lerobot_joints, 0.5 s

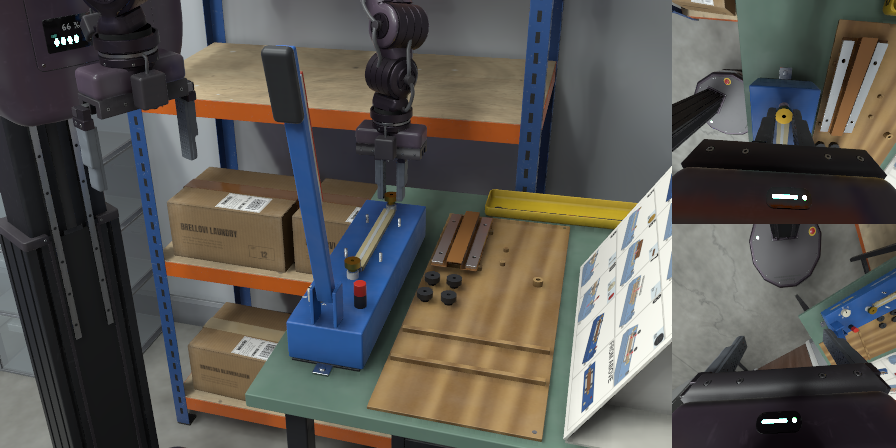R joints 151 12 -119 138 -37 31 -145, 268 -32 325, 0 0 -100, 0 100 0, 110. L joints 62 111 -105 122 -48 -12 32, 201 459 95, 0 0 -100, 89 45 0, 22. Torso joints 835. Base. Camera 1037 -448 676, -65 60 -46, 69 72 -3
{"right_j1.pos": 151.0, "right_j2.pos": 12.3, "right_j3.pos": -119.5, "right_j4.pos": 138.4, "right_j5.pos": -36.8, "right_j6.pos": 30.7, "right_j7.pos": -144.9, "right_grip.pos": 100, "left_j1.pos": 61.6, "left_j2.pos": 110.7, "left_j3.pos": -105.1, "left_j4.pos": 122.0, "left_j5.pos": -48.5, "left_j6.pos": -12.0, "left_j7.pos": 32.3, "left_grip.pos": 20, "t1.pos": 834.6, "forward.pos": 0.0, "left.pos": 0.0, "turn_left.pos": 0.0}

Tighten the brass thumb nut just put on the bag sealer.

{"right_j1.pos": 151.1, "right_j2.pos": 12.4, "right_j3.pos": -119.4, "right_j4.pos": 138.4, "right_j5.pos": -36.8, "right_j6.pos": 30.9, "right_j7.pos": -144.9, "right_grip.pos": 100, "left_j1.pos": 54.2, "left_j2.pos": 110.2, "left_j3.pos": -99.8, "left_j4.pos": 122.3, "left_j5.pos": -45.9, "left_j6.pos": -11.1, "left_j7.pos": -34.1, "left_grip.pos": 12, "t1.pos": 833.6, "forward.pos": 0.0, "left.pos": 0.0, "turn_left.pos": 0.0}
